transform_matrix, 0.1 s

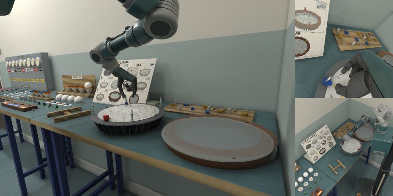R 466 -218 100, 10 4 -99, 40 -92 0, 15, tips 15 26 124, 15 67 125, 6 43 74, -10 40 66, -21 39 60. Base. Camera -290 -474 249, 96 21 -21, 21 -98 -5
matrix: 0.911 0.401 0.097 0.466 0.398 -0.916 0.043 -0.218 0.106 -0.001 -0.994 0.100; gripper: 0.015; thumb: 0.015 0.026 0.124; index: 0.015 0.067 0.125; middle: 0.006 0.043 0.074; ring: -0.010 0.040 0.066; little: -0.021 0.039 0.060
base: 0.000 0.000 0.000

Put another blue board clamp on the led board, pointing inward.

matrix: 0.923 0.372 0.097 0.472 0.370 -0.928 0.041 -0.271 0.105 -0.002 -0.994 0.096; index: 0.016 0.067 0.125; ring: -0.010 0.040 0.065; little: -0.021 0.039 0.059
